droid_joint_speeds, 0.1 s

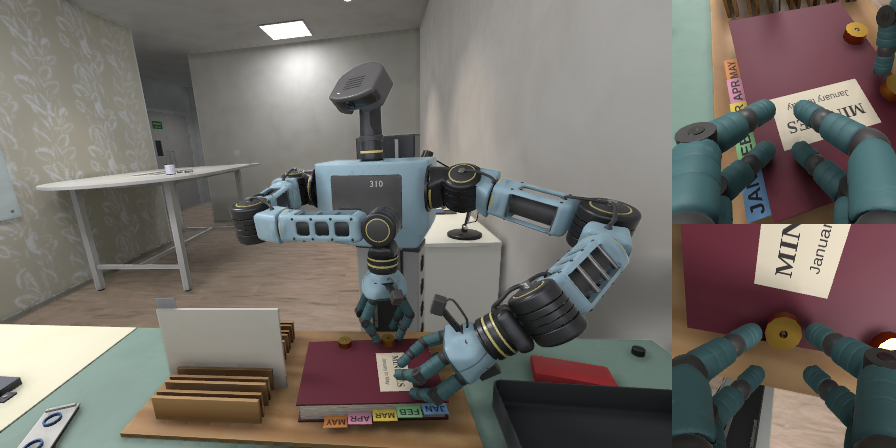R joints 83 -4 -89 91 -98 91 -30, 341 118 63, 0 0 -100, 57 -82 0, 30, tips 19 -23 131, 19 23 131, -19 23 131, -19 -24 132. L joints 52 71 -64 101 -54 58 -164, 462 198 71, 8 -78 -62, -99 -11 0, 12, tips 18 14 131, 19 -14 131, -19 -14 131, -19 14 132. Torso joints 626. Base. Camera 896 298 438, -87 -43 -24, -43 90 -6

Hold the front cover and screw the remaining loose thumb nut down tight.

[0.08, 0.05, -0.05, -0.08, 0.08, -0.09, -2.24, 0.73, 0.000, 0.000, 0.000, 0.000, 0.000, 0.000, 0.000, 0.000, 0.000, 0.000, 0.000, 0.000, 0.00, 0.00, 0.00, 0.00, 0.00, 0.00, 0.00, 0.90, 0.000, 0.000, 0.000, 0.000, 0.000, 0.000, 0.000, 0.000, 0.000, 0.000, 0.000, 0.000, 0.000, 0.000, 0.000, 0.00]
